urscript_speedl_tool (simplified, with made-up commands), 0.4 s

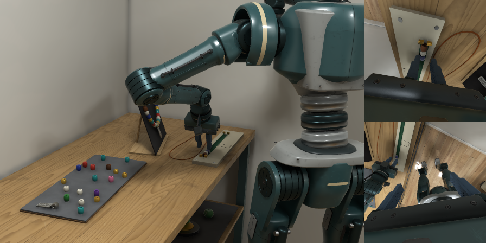R 299 240 1621, 0 100 0, 97 0 24, 110. L 96 555 1609, 14 92 38, -92 -2 38, 25. Base. Camera 601, 1 28 96, 100 -4 0

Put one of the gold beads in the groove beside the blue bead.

right: speedl(in_tool([0.000, 0.000, 0.000, 0.00, 0.00, 0.00]), a=5)
right: rq_move(0)
left: speedl(in_tool([0.150, 0.093, -0.113, -0.14, 0.81, 0.56]), a=5)
left: rq_move(184)
set_base([0.000, 0.000, 0.000])
